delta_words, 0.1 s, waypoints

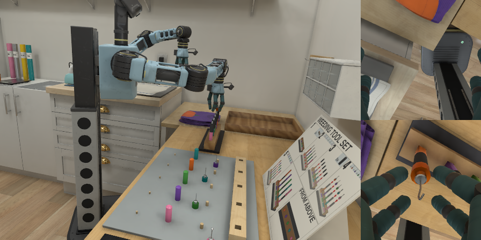R 203 321 1296, 0 100 0, 25 0 -97, 25, tips 18 -20 131, 19 20 131, -19 20 131, -19 -20 131. L 15 168 1511, 0 100 0, 21 0 -98, 112, tips 19 66 131, 19 -66 131, -19 -66 131, -19 66 131. Base. Camera 466, 2 29 96, 100 -6 0

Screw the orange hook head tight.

R right 6 near 10 ccw 38 close 1t500500500i500499500m500501500 L right 0 tipaway 0 B500500500
